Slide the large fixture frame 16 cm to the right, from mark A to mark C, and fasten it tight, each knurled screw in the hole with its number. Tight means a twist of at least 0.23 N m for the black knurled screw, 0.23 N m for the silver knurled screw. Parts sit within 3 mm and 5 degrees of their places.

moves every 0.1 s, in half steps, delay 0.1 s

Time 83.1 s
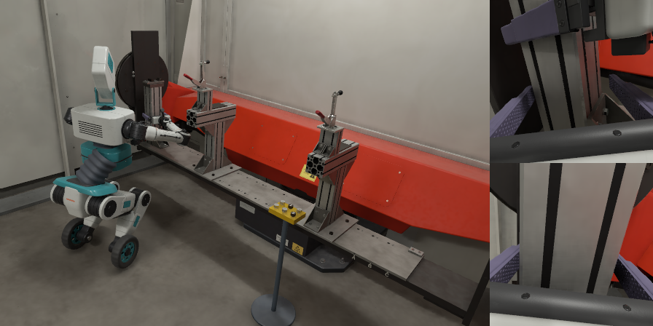C524 R341708906440500580580500560128e418708786 L348732892525500597597500475128e259728844

R564498528499516504500 L542492486502516501500
R570498530501518504500 L546492485
R574496531 L551492484502518501500
R575498534 L553492485
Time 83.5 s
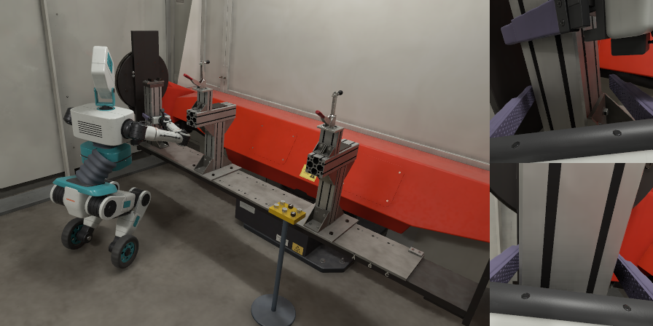C524 R342708906440500580580501560128e418709786 L348732891525499597597500475128e259728844

R577498534499518502500 L553492485
R579498535 L555492486
R583498536 L557492486
R582498538 L559492487
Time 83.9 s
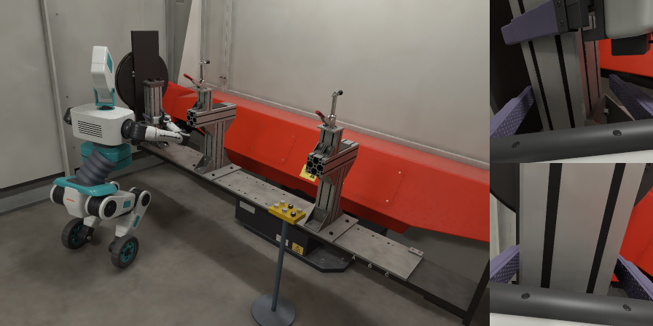C524 R342708906440500580580500560128e418708786 L348732892524499597597500476128e260728844

L557492486
R581498536 L557492486
R581498536 L555492484
R581498536 L555492484
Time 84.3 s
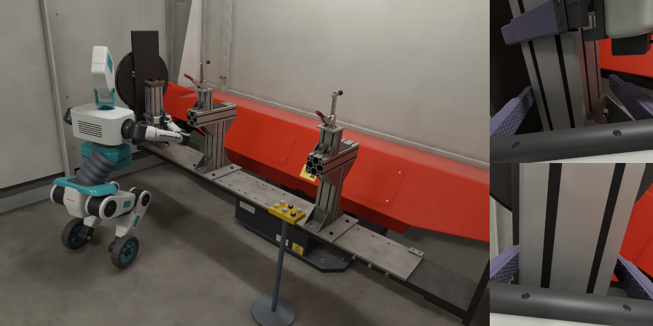C524 R343708907441500580580500559128e418708786 L349732893524499597597500476128e260728844

R581498536 L555492484499522502500
R581498536 L555492484
R580498533501520504500 L555492484502520501500
R580498533 L555492484
